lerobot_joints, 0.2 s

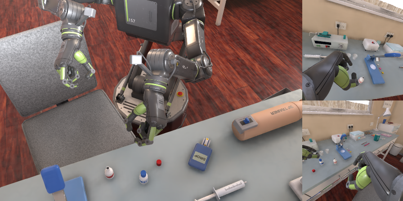R joints 108 13 -85 72 -110 60 -93, 635 70 184, 19 55 -81, 98 -17 11, 20, tips 17 22 107, 17 71 108, 6 43 74, -10 40 66, -21 39 60. L joints 75 25 -28 71 23 -80 86, 731 278 157, 61 -43 -66, -57 -82 2, 14, tips 17 -26 107, 17 -68 108, 7 -43 74, -10 -40 66, -21 -39 60. Torso joints 173. Camera 1031 474 720, -59 -27 -76, -41 91 -1
{"right_j1.pos": 107.8, "right_j2.pos": 13.2, "right_j3.pos": -85.0, "right_j4.pos": 71.9, "right_j5.pos": -110.1, "right_j6.pos": 59.9, "right_j7.pos": -93.3, "right_grip.pos": 21, "right_thumb_x.pos": 16.8, "right_thumb_y.pos": 22.5, "right_thumb_z.pos": 106.7, "right_index_x.pos": 17.0, "right_index_y.pos": 71.3, "right_index_z.pos": 107.6, "right_middle_x.pos": 6.2, "right_middle_y.pos": 43.5, "right_middle_z.pos": 74.0, "right_ring_x.pos": -9.6, "right_ring_y.pos": 39.9, "right_ring_z.pos": 65.9, "right_little_x.pos": -21.1, "right_little_y.pos": 38.8, "right_little_z.pos": 59.9, "left_j1.pos": 74.6, "left_j2.pos": 25.4, "left_j3.pos": -28.3, "left_j4.pos": 70.7, "left_j5.pos": 22.5, "left_j6.pos": -79.6, "left_j7.pos": 85.7, "left_grip.pos": 15, "left_thumb_x.pos": 17.3, "left_thumb_y.pos": -26.3, "left_thumb_z.pos": 106.6, "left_index_x.pos": 17.2, "left_index_y.pos": -67.5, "left_index_z.pos": 107.9, "left_middle_x.pos": 6.6, "left_middle_y.pos": -43.3, "left_middle_z.pos": 73.7, "left_ring_x.pos": -9.7, "left_ring_y.pos": -40.0, "left_ring_z.pos": 65.8, "left_little_x.pos": -21.0, "left_little_y.pos": -39.0, "left_little_z.pos": 59.9, "t1.pos": 173.3}

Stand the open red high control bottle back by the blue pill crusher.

{"done": true}
